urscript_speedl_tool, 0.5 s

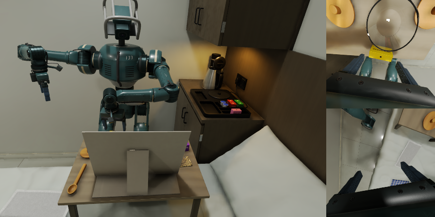R -573 437 946, 0 100 0, 60 0 -80, 110. L -215 589 903, 3 98 21, -100 2 8, 90. Base. Camera 1494, 3 45 89, 100 -7 0

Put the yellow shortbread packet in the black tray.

speedl(in_tool([0.000, 0.000, 0.000, 0.00, 0.00, 0.00]), a=5) # right
rq_move(0) # right
speedl(in_tool([0.011, -0.001, 0.049, 0.00, 0.00, 0.02]), a=5) # left
rq_move(72) # left
set_base([0.000, 0.000, 0.000])
